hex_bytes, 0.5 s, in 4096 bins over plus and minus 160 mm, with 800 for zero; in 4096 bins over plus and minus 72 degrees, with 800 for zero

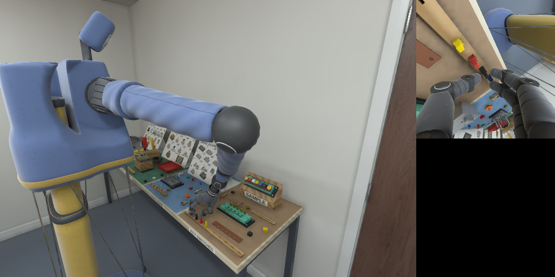R -64 671 923, -43 86 28, -90 -41 -13, 18, tips 0 -21 176, 15 19 178, -15 19 178. Base. Camera 720, 0 26 96, 100 1 0

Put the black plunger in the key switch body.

8018057FF800800800F138008337FF8007C78018007B67FF800800800
